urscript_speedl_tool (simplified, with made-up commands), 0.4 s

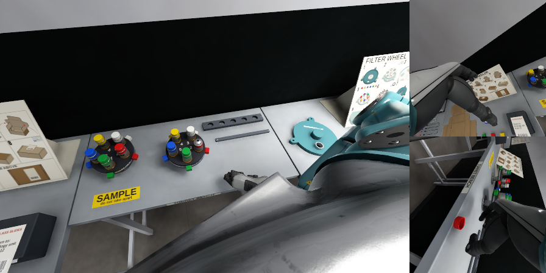R 131 549 231, 10 72 69, -99 0 14, 24, tips 17 20 106, 16 74 107, 6 44 74. L -510 61 90, 0 100 0, 52 0 -86, 96, tips 15 12 123, 21 -106 124, 4 -106 125. Base. Head -31 54. Camera 589, 0 81 59, 100 0 0

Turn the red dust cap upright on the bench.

right: speedl(in_tool([0.026, -0.024, -0.016, 0.00, 0.00, 0.00]), a=5)
right: rq_move(189)
right: set_thumb([0.000, -0.003, 0.000])
right: set_index([0.000, 0.000, 0.000])
right: set_middle([0.000, 0.000, 0.000])
left: speedl(in_tool([0.000, 0.000, 0.000, 0.00, 0.00, 0.00]), a=5)
left: rq_move(0)
left: set_thumb([0.000, 0.000, 0.000])
left: set_index([0.000, 0.000, 0.000])
left: set_middle([0.000, 0.000, 0.000])
set_base([0.000, 0.000, 0.000])
set_head([0.00, 0.00])
